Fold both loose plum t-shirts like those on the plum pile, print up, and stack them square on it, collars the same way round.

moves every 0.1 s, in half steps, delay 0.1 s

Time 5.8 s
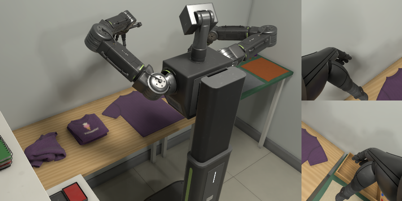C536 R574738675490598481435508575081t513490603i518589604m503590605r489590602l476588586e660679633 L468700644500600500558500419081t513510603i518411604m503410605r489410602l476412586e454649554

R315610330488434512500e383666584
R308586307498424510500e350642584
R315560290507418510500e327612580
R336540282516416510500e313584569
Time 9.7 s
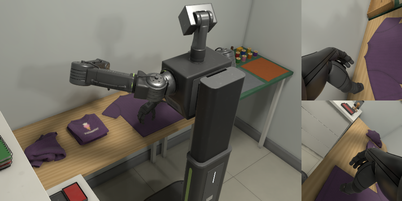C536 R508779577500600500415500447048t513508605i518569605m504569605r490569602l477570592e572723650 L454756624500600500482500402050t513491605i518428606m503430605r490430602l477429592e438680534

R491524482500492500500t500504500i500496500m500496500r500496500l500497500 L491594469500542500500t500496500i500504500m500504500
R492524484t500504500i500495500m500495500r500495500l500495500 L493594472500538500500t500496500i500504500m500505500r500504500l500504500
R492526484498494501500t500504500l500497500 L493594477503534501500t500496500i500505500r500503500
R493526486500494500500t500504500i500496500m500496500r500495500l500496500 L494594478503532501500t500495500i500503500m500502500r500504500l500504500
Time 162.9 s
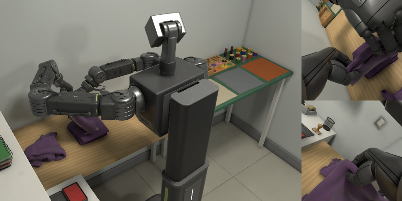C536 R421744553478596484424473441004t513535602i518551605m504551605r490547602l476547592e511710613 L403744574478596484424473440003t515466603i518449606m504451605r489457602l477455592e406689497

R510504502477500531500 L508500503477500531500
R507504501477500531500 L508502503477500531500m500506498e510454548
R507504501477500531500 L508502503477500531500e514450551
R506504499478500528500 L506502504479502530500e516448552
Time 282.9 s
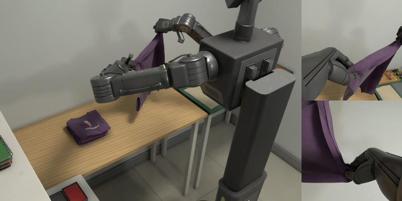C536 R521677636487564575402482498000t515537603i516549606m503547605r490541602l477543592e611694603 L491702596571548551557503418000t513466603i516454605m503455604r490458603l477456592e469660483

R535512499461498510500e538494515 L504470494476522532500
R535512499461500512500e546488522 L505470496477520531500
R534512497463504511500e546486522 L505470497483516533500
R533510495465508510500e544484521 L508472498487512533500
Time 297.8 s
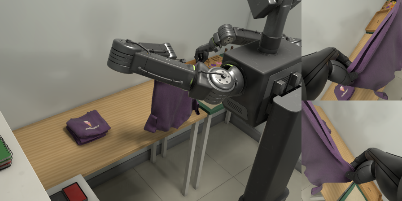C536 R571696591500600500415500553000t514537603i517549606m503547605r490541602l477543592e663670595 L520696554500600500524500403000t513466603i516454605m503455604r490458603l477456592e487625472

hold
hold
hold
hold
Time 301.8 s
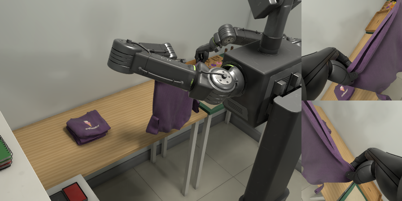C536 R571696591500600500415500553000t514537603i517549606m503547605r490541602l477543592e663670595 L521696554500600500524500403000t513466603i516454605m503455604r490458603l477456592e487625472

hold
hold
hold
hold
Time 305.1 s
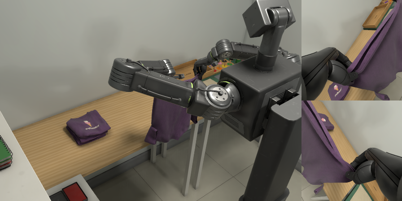C536 R571715590500600500415500553000t514537603i517549606m503547605r490541602l477543592e663688594 L521715554500600500524500403000t513466603i516454605m503455604r490458603l477456592e487643472

R502554499e498556501 L501554497e501556502
R502554499e498558501 L501554497e501556502
R502558499e498560501 L501558497e501560502
R501558497e498560501 L501558497e501560502
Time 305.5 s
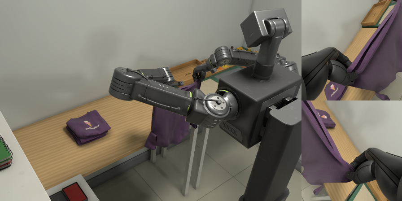C536 R571724591500600500415500553000t514537603i517549606m503547605r490541602l477543592e663697595 L521724554500600500524500403000t513466603i516454605m503455604r490458603l477456592e487652472

R501560497e498560501 L501558497e501560502
R501558497e498560501 L501558497e501560502
R502556499e498560501 L501556497e500560500
R502548499e496556502 L501548497e502556499
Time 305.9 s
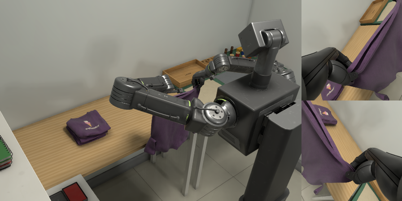C536 R571733590500600500415500553000t514537603i517549606m503547605r490541602l477543592e663707595 L521733554500600500524500403000t513466603i516454605m503455604r490458603l477456592e487661472

R502536499e496546502 L502536499e502542499
hold
hold
hold
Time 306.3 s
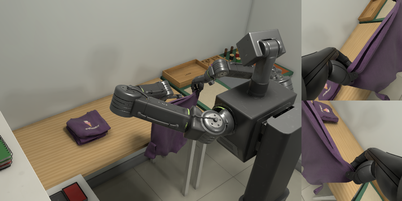C536 R571740591500600500415500553000t514537603i517549606m503547605r490541602l477543592e663714595 L521740554500600500524500403000t513466603i516454605m503455604r490458603l477456592e487669472

hold
hold
hold
hold
L501500497
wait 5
R502520499e504498500 L501520497
R502540499500502500500e509496500 L499540498500498500500
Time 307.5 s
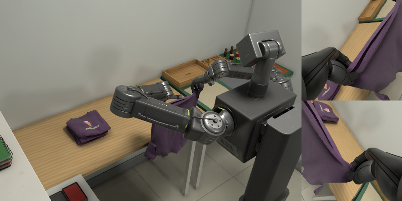C536 R571740591500600500415500553000t514537603i517549606m503547605r490541602l477543592e663715595 L521740554500600500524500403000t513466603i516454605m503455604r490458603l477456592e487669472

R501560502e511496499 L498560501
R497568504500504500500e506498499 L497568504500496500500
R496576506e503508496 L496576506
R495578509 L495580507500496500500
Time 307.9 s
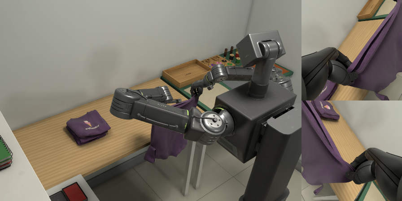C536 R571748591500600500415500553000t514537603i517549606m503547605r490541602l477543592e664714595 L520748554500600500525500403000t513466603i516454605m503455604r490458603l477456592e486673474

R494582510500504500500 L492582511
R491584513 L490584512501496502500
R486586518501504502500 L488586517501496502500
R484588521501504502500 L484586521501496502500e504556536
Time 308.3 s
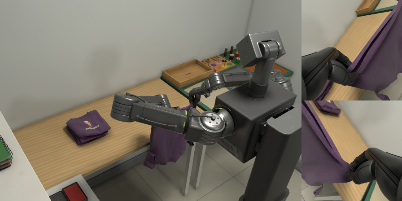C536 R569760593500600500416500555000t514537603i517549606m503547605r490541602l477543592e664718594 L519761556501600500527500404000t513466603i516454605m503455604r490458603l477456592e486681479

R480586528501506502500e479544484 L478584528500496500500e509550540
R476582534502506499500e486532489 L474582533500494500500e511548541
R473576540502506499500e467538487 L470574539e514546542
R469568542 L469566542501494502500e515542540
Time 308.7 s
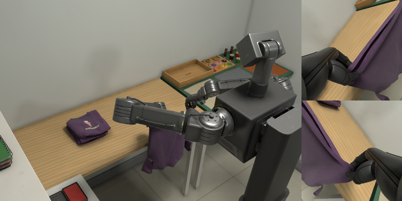C536 R566774597500600499418500557000t514537603i517549606m503547605r490541602l477543592e661724591 L516774560500600499529499404000t513466603i516454605m503455604r490458603l477456592e487690485

R466558545500506500500 L466556543503494501500e517538539
R466548545501506502500 L465548546503494501500e518530542
R466540548501506502500 L465538546503494501500e518528538
R468532544503506501500 L466530545501494502500e518522538
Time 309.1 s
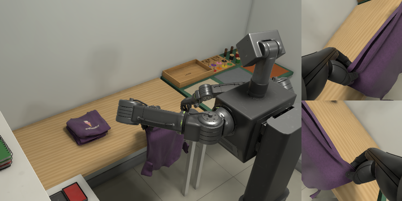C536 R561784604500600499420501559000t514537603i517549606m503547605r490541602l477543592e655728590 L511784567501600500532500405000t513466603i516454605m503455604r490458603l477456592e490696491

R476520534 L474518533e515512531
Le510508520
hold
hold
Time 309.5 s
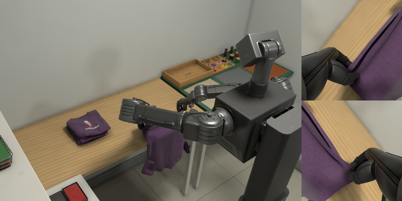C536 R557788610500600500421500561000t514537603i517549606m503547605r490541602l477543592e650730590 L507788573500600500534500406000t513466603i516454605m503455604r490458603l477456592e492698495

R500500500500500500500
hold
hold
R502498499
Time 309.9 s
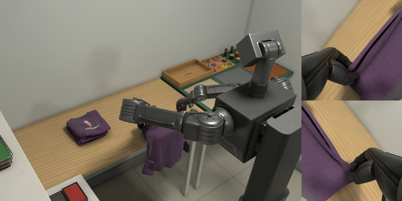C536 R557788610500600500421500561000t514537603i517549606m503547605r490541602l477543592e649730590 L506788573500600500534500406000t513466603i516454605m503455604r490458603l477456592e492698496

hold
hold
hold
hold
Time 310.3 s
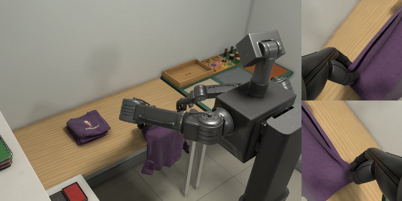C536 R557788610500600500421500561000t514537603i517549606m503547605r490541602l477543592e650730590 L506788573500600500534500406000t513466603i516454605m503455604r490458603l477456592e492698496

hold
hold
hold
hold
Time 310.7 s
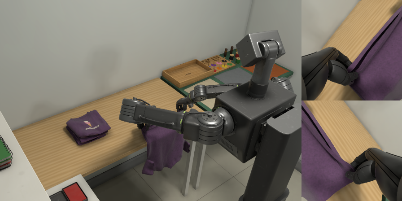C536 R557788610500600500421500561000t514537603i517549606m503547605r490541602l477543592e650730590 L506788573500600500534500406000t513466603i516454605m503455604r490458603l477456592e492698496

hold
hold
hold
hold
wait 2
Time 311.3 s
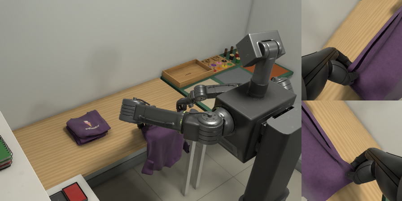C536 R557788610500600500421500561000t514537603i517549606m503547605r490541602l477543592e650730590 L506788573500600500534500406000t513466603i516454605m503455604r490458603l477456592e492698496

hold
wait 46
B502500500
B507500500
L500500500 B515500500
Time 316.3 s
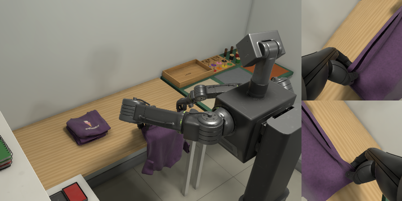C536 R557788610500600500421500561000t514537603i517549606m503547605r490541602l477543592e649730590 L506788573500600500534500406000t513466603i516454605m503455604r490458603l477456592e492698496

B524500500
B532500500
B539500500
B544500500
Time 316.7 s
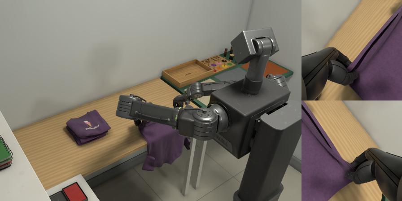C536 R551788618500600500421500561000t514537603i517549606m503547605r490541602l477543592e644730597 L501788581500600500535500406000t513466603i516454605m503455604r490458603l477456592e487698504

B549500501
B552500501
B555500500
B556500500
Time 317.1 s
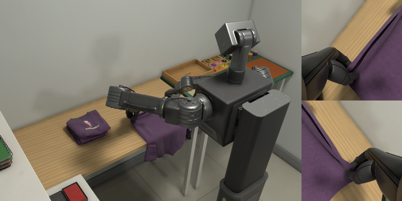C536 R539788634500600500421500561000t515537603i517549606m503547605r490541602l477543592e632730614 L489788597500600500535500406000t513466603i516454605m503455604r490458603l477456592e475698520

B556500500
B554500500
B551500500
B547500501
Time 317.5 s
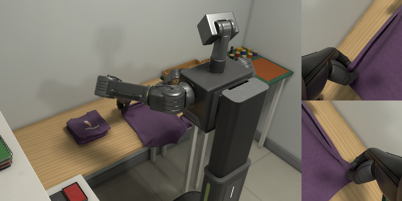C536 R525788653500600500421500561000t515537603i517549606m503547605r490541602l477543592e618730633 L475788617500600500535500406000t513466603i516454605m503455604r490458603l477456592e461698539

B542500501
B535500500
B528500500
B520500500
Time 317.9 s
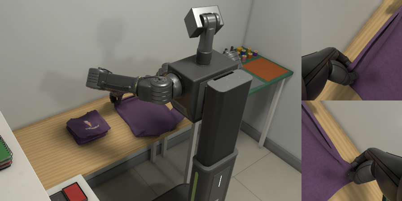C536 R515788666500600500421500561000t515537603i517549606m503547605r490541602l477543592e607730647 L465788630500600500535500406000t513466603i516454605m503455604r490458603l477456592e450698553

B512500500
hold
hold
hold
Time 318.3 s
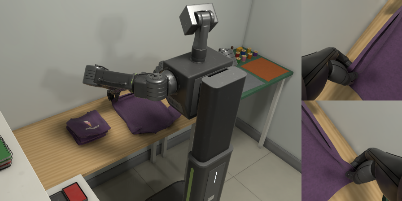C536 R511788672500600500421500561000t515537603i517549606m503547605r490541602l477543592e604730652 L461788636500600500535500406000t513466603i516454605m503455604r490458603l477456592e446698557

hold
hold
hold
hold
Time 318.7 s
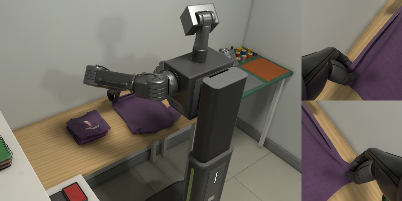C536 R511788672500600500421500561000t515537603i517549606m503547605r490541602l477543592e604730652 L461788636500600500535500406000t513466603i516454605m503455604r490458603l477456592e447698558

hold
hold
hold
hold
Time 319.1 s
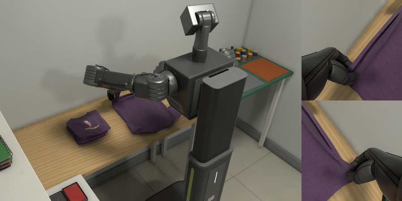C536 R511788672500600500421500561000t515537603i517549606m503547605r490541602l477543592e604730652 L461788636500600500535500406000t513466603i516454605m503455604r490458603l477456592e447698558

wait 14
R498504501498502496500 L500504500497500499500
R496512502494502492500 L499510503495500498500e506512508
R495516504492504488500 L498516505494500496500
R495518504489504487500 L498520505492500497500
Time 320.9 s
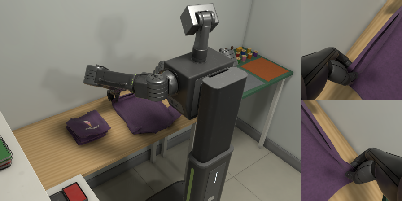C536 R511789672501600499421502562000t515537603i517549606m503547605r490541602l477543592e603730652 L461789636500600499535499406000t513466603i516454605m503455604r490458603l477456592e447699558

R495518504489506487500 L498520505492500497500
R495518504489504487500 L498518505492500497500
R497512504493504490500 L499512503
R498506501
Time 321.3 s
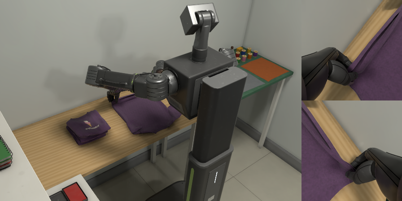C536 R510792673508599493423511563000t515537603i517549606m503547605r490541602l477543592e598729652 L460792637502600494535494406000t513466603i516454605m503455604r490458603l477456592e449700561

hold
hold
hold
hold
